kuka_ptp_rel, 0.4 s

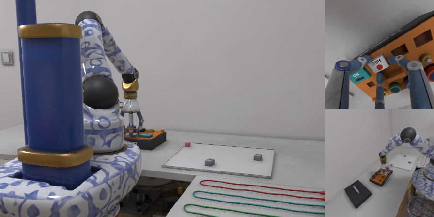R joints -42 43 -39 102 36 48 -40, 518 109 68, 0 1 -100, 90 43 0, 50, tips 0 -33 147, 27 16 146, -29 17 147. Torso joints 527. Base. Camera -862 -522 401, 93 32 -15, 33 -94 -1

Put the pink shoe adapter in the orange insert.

PTP_REL {A1 0.02, A2 -0.81, A3 -0.47, A4 0.06, A5 -0.61, A6 0.66, A7 0.02}
GRIP(52.3)
